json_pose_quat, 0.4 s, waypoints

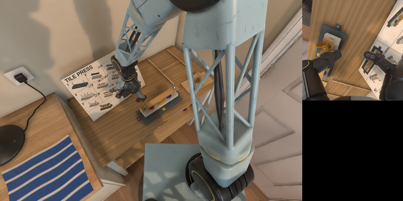R 455 322 942, 0 0 -100, 50 86 0, 53, tips 0 -38 162, 30 125 157, 0 38 167, -30 124 157. Base. Head 1 59. Camera 8 206 1646, 52 1 -85, 2 -100 0
{"arm": {"position": [0.455, 0.322, 0.942], "rotation": [0.002, 0.260, 0.966, -0.002], "gripper": 0.053, "thumb": [0.000, -0.038, 0.162], "index": [0.030, 0.125, 0.157], "middle": [0.000, 0.038, 0.167], "ring": [-0.030, 0.124, 0.157]}, "base": [0.000, 0.000, 0.000], "head": [0.023, 1.023]}

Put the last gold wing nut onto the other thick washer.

{"arm": {"position": [0.510, 0.219, 0.951], "rotation": [-0.001, 0.143, 0.990, 0.004], "gripper": 0.051, "thumb": [0.000, -0.037, 0.160], "middle": [0.000, 0.035, 0.161]}, "head": [0.022, 1.025]}
